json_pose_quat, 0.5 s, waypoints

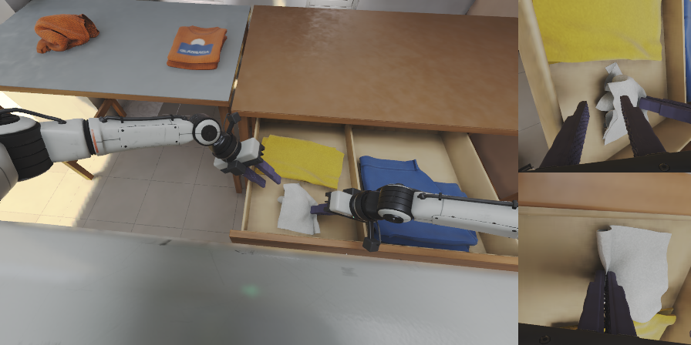R 387 -143 27, 23 41 -88, 1 91 42, 3. L 444 6 85, -2 -60 -80, -2 -80 60, 44. Base. Head 6 60. Camera 136 7 668, 50 5 -87, 10 -100 0
{"right": {"position": [0.387, -0.143, 0.027], "rotation": [0.111, 0.031, 0.970, 0.214], "gripper": 0.003}, "left": {"position": [0.444, 0.006, 0.085], "rotation": [0.314, 0.949, -0.010, -0.005], "gripper": 0.044}, "base": [0.000, 0.000, 0.000], "head": [0.098, 1.050]}

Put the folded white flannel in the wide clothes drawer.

{"right": {"gripper": 0.006}, "left": {"position": [0.439, -0.033, 0.056], "rotation": [0.319, 0.948, -0.004, -0.001]}}
